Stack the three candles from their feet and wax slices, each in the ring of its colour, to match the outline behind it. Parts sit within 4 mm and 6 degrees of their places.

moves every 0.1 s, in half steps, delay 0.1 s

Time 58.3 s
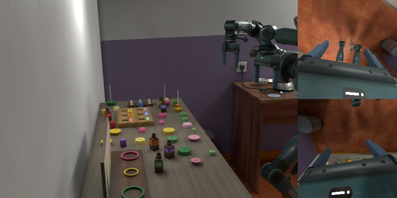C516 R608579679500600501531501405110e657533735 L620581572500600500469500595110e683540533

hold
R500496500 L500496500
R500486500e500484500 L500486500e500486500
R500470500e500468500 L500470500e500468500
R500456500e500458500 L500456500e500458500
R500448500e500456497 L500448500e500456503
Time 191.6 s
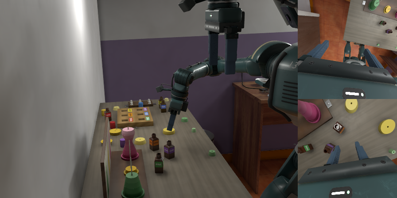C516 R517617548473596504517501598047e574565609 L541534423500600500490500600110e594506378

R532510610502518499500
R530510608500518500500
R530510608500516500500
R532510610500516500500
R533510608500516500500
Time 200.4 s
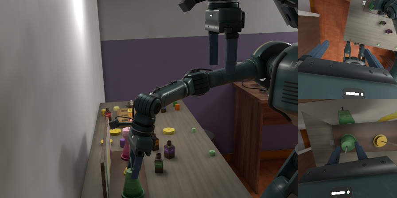C516 R483618458473596492472500596045e540566524 L541534423500600500490500600110e594506378

R516492505
R533486513500502500500
R552486528501510502500
R566488543501520502500
R565496551500530503500
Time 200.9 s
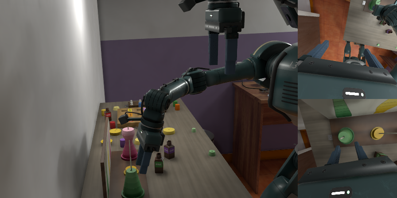C516 R491616462472596494476500597045e539566532 L541534423500600500490500600110e594506378

R556502556500534503500
R551508556501536504500
R550508558501538504495
R550508558502538503500
R551508559502538503500
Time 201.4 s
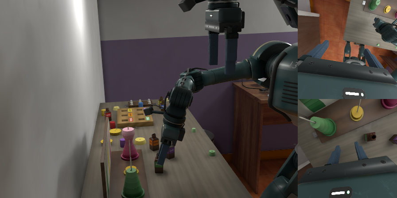C516 R506617476467595502508501600041e539569548 L541534423500600500490500600110e594506378

R551508556504536505500
R551508556504536505500
R550506555504536505500e504498532
R551506556502536503500e502480532
R551506556502538503500e499466528
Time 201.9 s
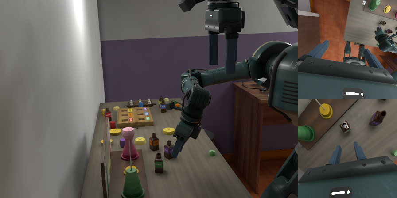C516 R520619491466593515540500591040e540572558 L541534423500600500490500600110e594506378

R551506556504538505500e500466526
R551506556504536505500e500462523
R553506555504536502500e500460520
R553506555504538502500e501460517
R553506555505538504500e501460517
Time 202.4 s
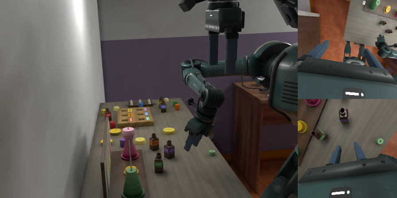C516 R534620506470591528569500573040e541562565 L541533423500600500490500600110e594506378

R553506555505536504500e501460514
R553504555504536502500e505462516
R553506555504536502500e505464514
R553506555504536502500e507472515
R552512551506534501500
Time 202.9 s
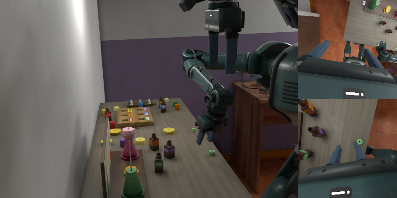C516 R548622522479589539589501546040e542552569 L541533423500600500490500600110e594506378

R543520543506530501500
R528528529503520500500
R514530515500510500500
R506520505500504500500
hold
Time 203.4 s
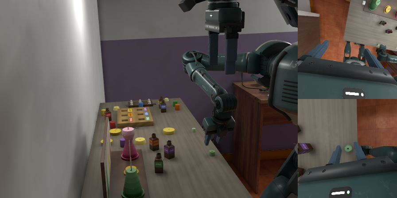C516 R556628530487588545596500528040e543555573 L541534423500600500490500600110e594506378

hold
hold
R498516497500500500497
R494532495500500500496
R495538496
R499534498500500500497
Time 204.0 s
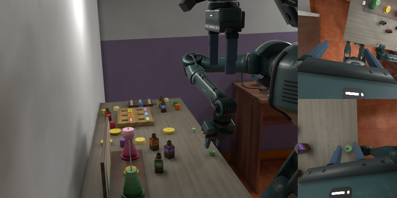C516 R556632529487588545596500528036e543558572 L541534423500600500490500600110e594506378

R500524500
R500510500
R500502500
hold
R500500500500500500497
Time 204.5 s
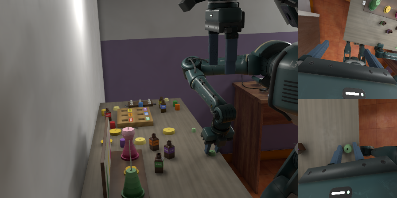C516 R556637529487588545596500528033e543561571 L541534423500600500490500600110e594506378

R500500500500500500496
hold
R500500500500500500497
hold
hold
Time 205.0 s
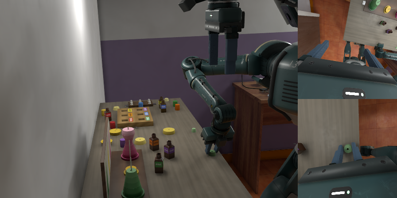C516 R556637529487588545596500528027e543561571 L541534423500600500490500600110e594506378

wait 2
R499486498
R492468493500496500500
R473456475500488500500
R453452455500480500500
R435454439500474500500
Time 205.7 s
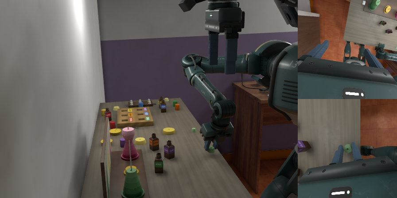C516 R553631527485588545595500532027e542557570 L541534423500600500490500600110e594506378

R427460432499468498500e489462456
R425464429499466498500e490464455
R424464427500468500500
R421462427498468501500
R422464429498466501500
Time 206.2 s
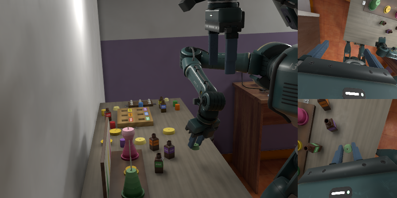C516 R534620509474588539583499556027e539548559 L541533423500600500490500600110e594507378

R424464427498466501500
R423464426500466500500
R423464426500466500500e499480453
R424464427498468501500e500484454
R425464426498468501500e502488453
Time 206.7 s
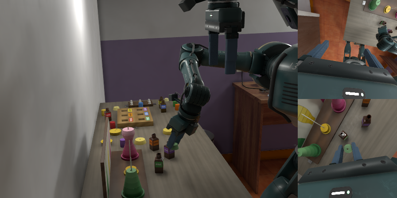C516 R514611490463588530561499579027e538543547 L541533423500600500490500600110e594507378

R425466426497466500500e503492452
R424466427498466501500
R423466426498468501500
R425476426498472501500
R430486433498476501500
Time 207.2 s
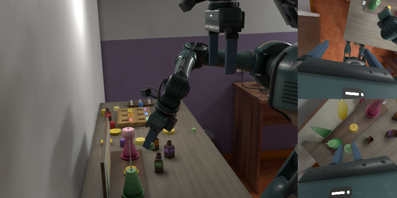C516 R493601470457588517536500593027e539542532 L541534423500600500490500600110e594506378

R445496449498484501500
R463502465498492501500
R481502482
hold
hold
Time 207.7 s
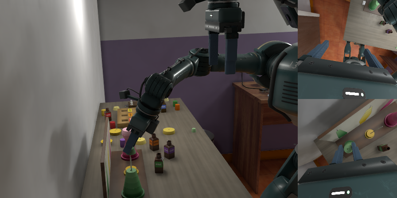C516 R481599458455588511524500597027e542546518 L541534423500600500490500600110e594506378

hold
hold
R498516501
R498532501
R498548501
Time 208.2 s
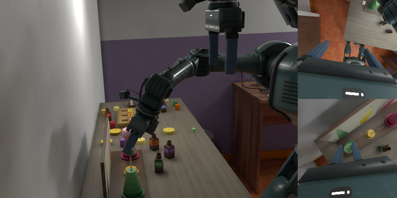C516 R481600458454588511524500597027e542546518 L541534423500600500490500600110e594506378

R500554500
R500550500e499520493
R500538500
R500520500
R500510500500500500511
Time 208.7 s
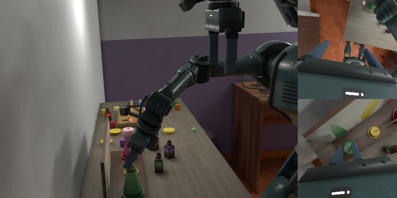C516 R481612458454588511524500597027e542552517 L541534423500600500490500600110e594506378

hold
R502502499
hold
hold
hold
R515492496
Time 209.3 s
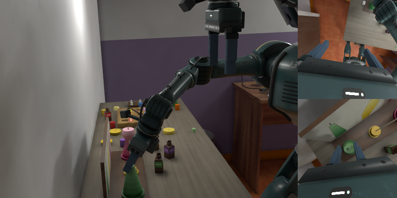C516 R481614458454588511524500597038e542553517 L541534423500600500490500600110e594506378

R533488497
R551486516502498499500
R559488543500498497500
R557496570499498496500
R550504591499498496500e486476607
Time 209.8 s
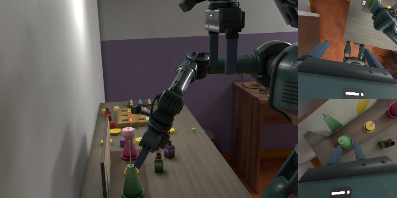C516 R490611461455589511523500597038e539549526 L541534423500600500490500600110e594506378

R544510600499496496500e493480609
R543512601501496494495e502486610
R543512601501496494500e508494605
R541510602501498494500e515496605
R542510604501498494500e524494606
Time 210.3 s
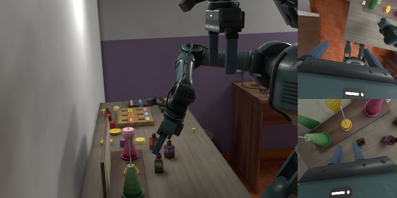C516 R503613486458590508519500598033e538545554 L541534423500600500490500600110e594506378

R544512603499496493500e531498602
R544512603e539498603
R541510599499496496500
R543510601501496494500
R543510601501496494500
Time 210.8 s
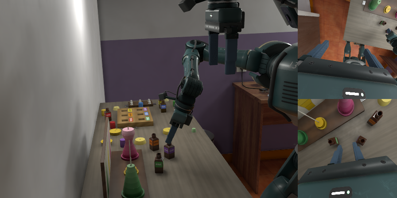C516 R514616513461592506516500599033e548544581 L541534423500600500490500600110e594506378

R544512600499498496500
R544512600499498496500
R544510600501496494500
R543510598501496494500
R543512598501496494500
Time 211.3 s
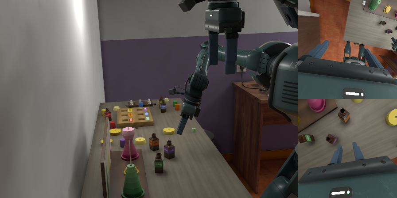C516 R526618540465594504512500599033e570548607 L541534423500600500490500600110e594506378

R543510601499496496500
R544510600498498494500
R543510598499498493500
R544510600501496494500
R543512598499496496500e628540502
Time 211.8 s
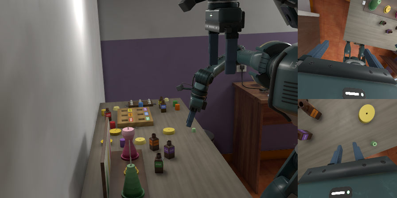C516 R537621567469595502509501600033e604556620 L541534423500600500490500600110e594506378

R542518594499496496500
R535524582
R524530557502498496500
R511530527
R503520508
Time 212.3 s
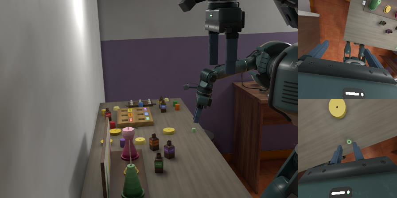C516 R547626589472596501506501600033e630563619 L541534423500600500490500600110e594506378

hold
hold
R500500500
R500504500500500500497
R494518499500500500496
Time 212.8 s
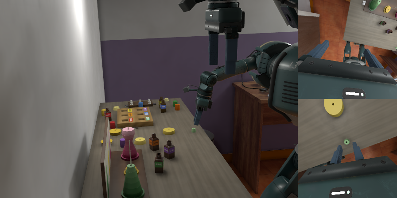C516 R548629590473596502506500600033e630562619 L541534423500600500490500600110e594506378

R489532496
R490540497501500502497
R497540500
R500526500e482484503
R500510500
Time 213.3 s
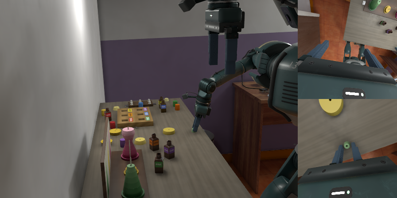C516 R546638589472596502506500600026e626561620 L541534423500600500490500600110e594506378

R500502500
hold
R500500500500500500497
R500500500500500500496
R500500500500500500497
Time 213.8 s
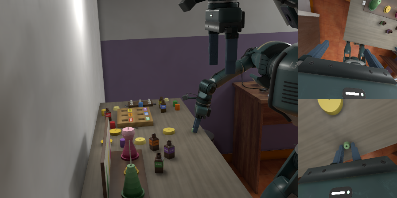C516 R546638589472596502506500600022e624559621 L541534423500600500490500600110e594506378

hold
R500500500500500500497
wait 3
R498484497
R494468489
R483458465500498500500
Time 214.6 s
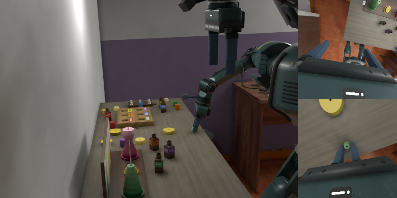C516 R546636589472596502506500600020e624559620 L541534423500600500490500600110e594506378

R470458435500494500500
R458464413500492500500
R453470403500492500500
R452472398499492498500
R452472398500492500500
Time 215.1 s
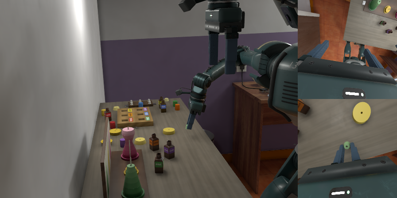C516 R536627569472596500500500600020e607557621 L541534423500600500490500600110e594506378

R451474401500492500500e378472460
R453474400500492500500e381466450
R450472399500492500500
R452474398500492500500
R452474398498492501500
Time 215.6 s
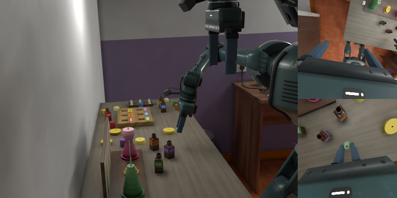C516 R523619542473596499493499600020e575549610 L541534423500600500490500600110e594506378

R452472398498492501500
R453472400498492501500e426476418
R453472400500492500500
R452472398500492500500
R452472398498490501500
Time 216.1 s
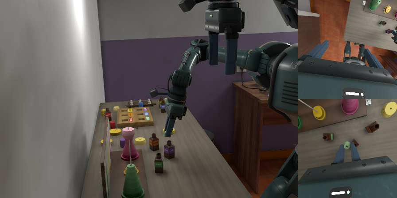C516 R511612515473596497486499599020e552544589 L541534423500600500490500600110e594507378

R453474400498490501500
R453474400498492501500
R453474400500492500500e470490402
R453474400500492500500e476490397
R453472400498492501500
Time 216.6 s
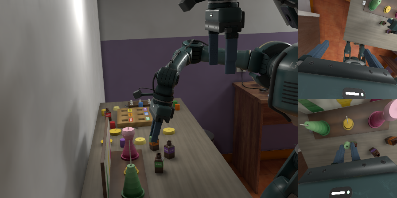C516 R498605488474596495478499598020e541542563 L541533423500600500490500600110e594506378

R453476400498492501500
R453482403498492501500
R455488409
R464494427498496501500
R476500453
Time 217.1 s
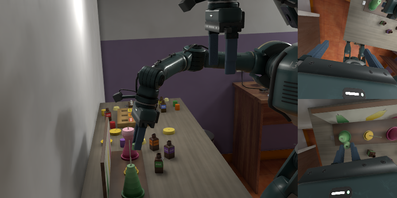C516 R486600462474596492473500596020e538544534 L541534423500600500490500600110e594506378

R486502478
hold
hold
hold
hold
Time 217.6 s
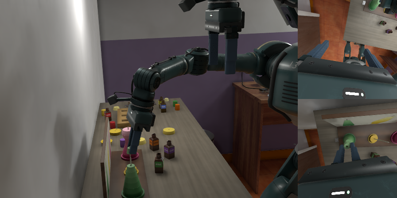C516 R484600458474596492472500596020e540546525 L541534423500600500490500600110e594506378

R498512501
R498524501
R500534500e499512498
R500536500e499512498
R500534500e499516498
R500528500e499512498
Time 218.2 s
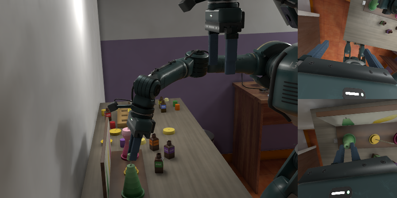C516 R483606458474596492472500596020e540548525 L541534423500600500490500600110e594506378

R500516500
R500508500501500502511
R500502500
R502500499500500500500
hold
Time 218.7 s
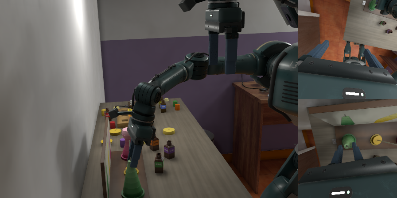C516 R483611458473596492472500596031e540550524 L541534423500600500490500600110e594506378

hold
hold
R512490506
R523476513
R527464532498502501500
R520460553500504503530
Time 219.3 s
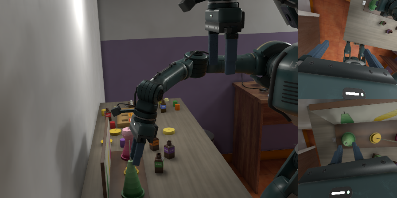C516 R486608459473596492472500596031e539548528 L541534423500600500490500600110e594506378

R496470576499508506500
R473482592499510508500
R457488601499510508500e504486583
R454490601499510508500e508490579
R456492600499510508500e511492573
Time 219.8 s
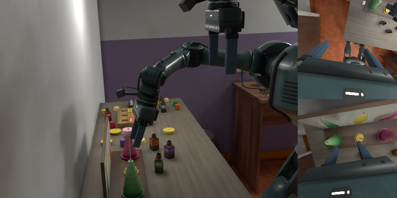C516 R483601479467594493478500598061e538542549 L541534423500600500490500600110e594506378

R454492601499510508500
R453490602497510510500
R453490602497510510500
R454492601500510510500
R454492601500510510500e518500549
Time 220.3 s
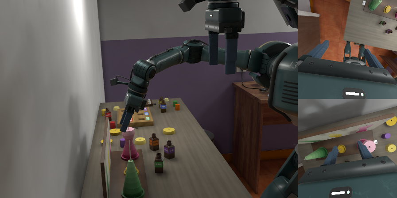C516 R471599506458591494487500599061e542542567 L541534423500600500490500600110e594506378

R454490601500510510500e517502545
R454488601500510510500e515504539
R454492604500510510500e515508536
R454492601500510510500e517506532
R455492598500510510500e511508524
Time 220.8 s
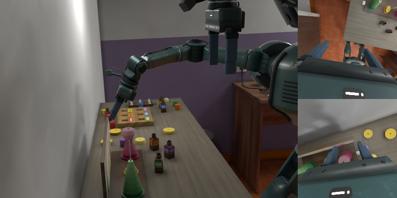C516 R459596534450587499497500600061e547543579 L541534423500600500490500600110e594506378

R458498593499510508500e510510520
R465526583501510507500
R472554565501508507500
R479582544
R486596528501502504500
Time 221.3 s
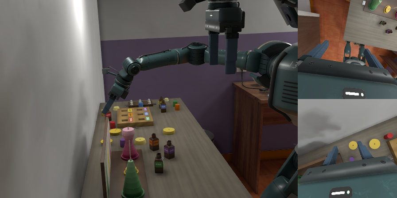C516 R448601557444583503505500600061e549548584 L541534423500600500490500600110e594506378

R495604514
R499596506e493542488
R500576500e493530485
R500550500
R501524502
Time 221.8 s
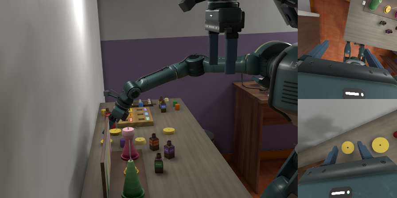C516 R447625560443582503506500600061e547560581 L541534423500600500490500600110e594506378

R500508500
hold
hold
R496514495
R494528492
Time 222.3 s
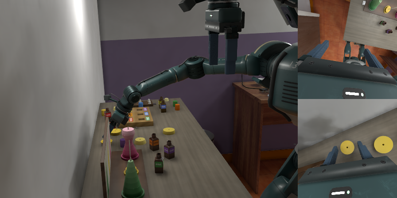C516 R447628560443582503506500600061e547561581 L541534423500600500490500600110e594506378

R495536494
R497532500
R500522500
R500510500
hold
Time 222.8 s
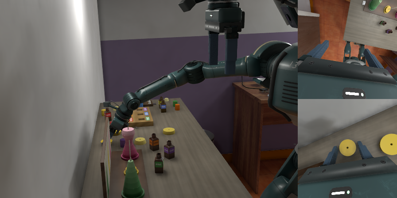C516 R446636559443582503506500600061e546566577 L541534423500600500490500600110e594506378

hold
R500500500500502500485
hold
hold
hold
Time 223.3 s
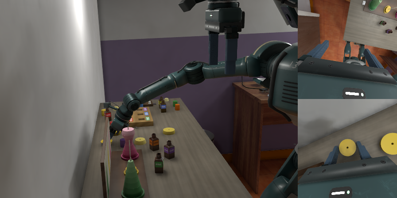C516 R446636559443582504507500600051e546566577 L541534423500600500490500600110e594506378

hold
hold
R500480500
R500458500
R500428500
R500408500e506450521
